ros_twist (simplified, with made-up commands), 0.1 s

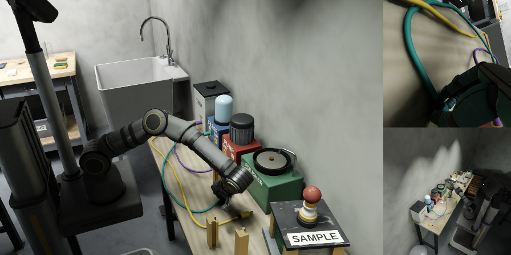R 454 -197 15, 32 15 -93, -42 91 0, 12, tips 13 27 104, 18 51 105, 3 53 105. Base. Camera 126 -923 766, 25 83 -50, 95 -32 -5

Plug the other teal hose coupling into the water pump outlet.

twist: {linear: {x: -0.001, y: 0.020, z: 0.144}, angular: {x: -0.11, y: -0.04, z: -0.09}}
gripper: {position: 0.000}
thumb: {thumb_x: 0.000, thumb_y: 0.000, thumb_z: 0.000}
index: {index_x: 0.000, index_y: 0.000, index_z: 0.000}
middle: {middle_x: 0.000, middle_y: 0.000, middle_z: 0.000}
cmd_vel: {linear: {x: 0.000, y: 0.000}, angular: {z: 0.00}}
